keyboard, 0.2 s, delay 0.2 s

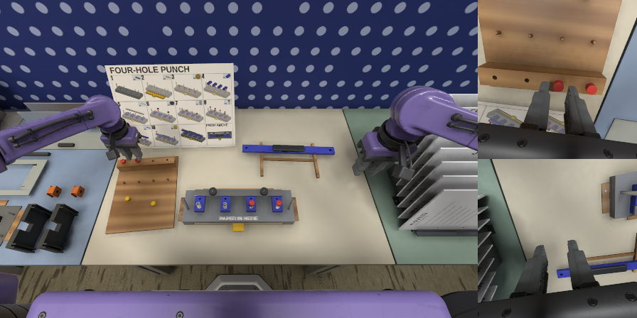R 323 499 290, 0 100 0, -100 0 0, 29. L -353 632 421, 0 100 0, -100 0 0, 23. Base. Head 0 57. Camera 716, 0 84 54, 100 0 0

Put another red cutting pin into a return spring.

L> f2
